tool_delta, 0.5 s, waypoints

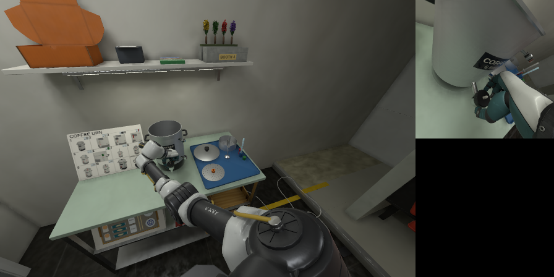R -218 612 596, 0 100 0, 46 0 89, 28, tips 16 17 124, 14 77 125, 7 44 71, -10 40 64, -22 40 57. Base. Head -46 35. Camera 747, 1 58 82, 100 -1 0

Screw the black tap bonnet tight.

R499500500500500500483t479512501i520488500m500500499r500500499l500500500 B500500500 E501500
